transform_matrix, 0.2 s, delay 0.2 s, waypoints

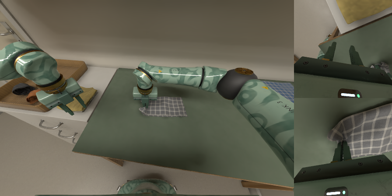R 507 8 814, 0 0 -100, -2 -100 0, 4. L 423 293 911, -1 -1 -100, 72 -69 0, 40. Base. Head 0 50. Camera 193 0 1253, 64 0 -77, 0 -100 0
right matrix: 1.000 -0.019 -0.001 0.507 -0.019 -1.000 -0.004 0.008 0.000 0.004 -1.000 0.814; gripper: 0.004
left matrix: 0.694 0.719 -0.013 0.423 0.719 -0.695 -0.008 0.293 -0.015 -0.004 -1.000 0.911; gripper: 0.040
base: 0.000 0.000 0.000
head: 0.000 0.874

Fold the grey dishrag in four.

right matrix: 1.000 -0.016 -0.004 0.507 -0.016 -1.000 -0.003 0.004 -0.004 0.003 -1.000 0.823; gripper: 0.000
left matrix: 0.691 0.723 -0.013 0.423 0.723 -0.691 -0.009 0.292 -0.016 -0.003 -1.000 0.911
